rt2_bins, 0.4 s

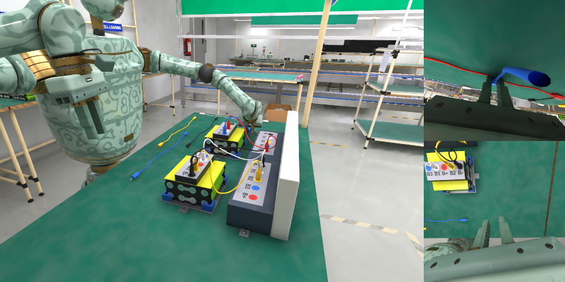R 370 -348 249, 15 3 -99, 19 -98 0, 21. L 591 386 17, -11 68 -72, -99 -16 -1, 13. Base. Camera 752 -695 431, -29 86 -41, 95 32 1

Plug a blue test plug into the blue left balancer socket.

0 128 128 128 128 128 128 207 120 128 141 128 128 128 254 128 128 128
